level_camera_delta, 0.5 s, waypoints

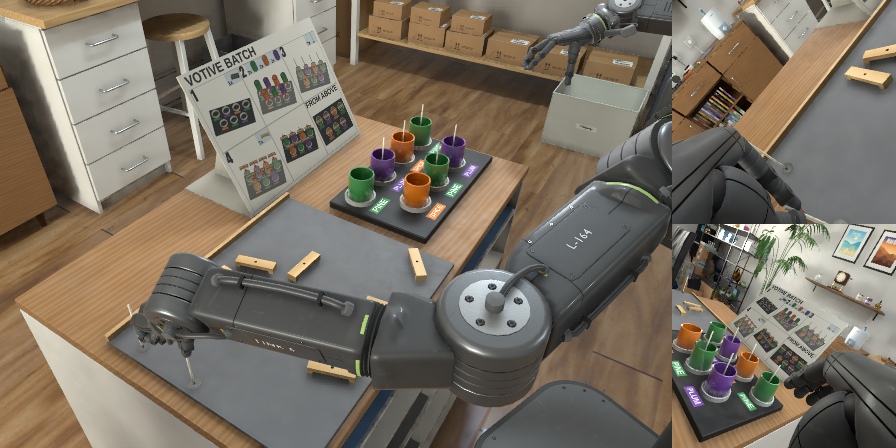R 479 475 1149, -34 90 -28, -94 -34 5, 81, tips 13 -10 103, 18 89 104, 3 90 105, -11 90 102, -24 88 86. L -202 567 459, 0 100 0, 67 0 -74, 0, tips 12 -29 104, 14 -41 105, 6 -36 61, -8 -33 54, -18 -33 49. Base. Camera 662, 0 62 79, 100 -1 0

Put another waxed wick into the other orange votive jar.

R500500500i500500500 L502472501t500497499i500499500m500500500r500500500l500500500 B500500500
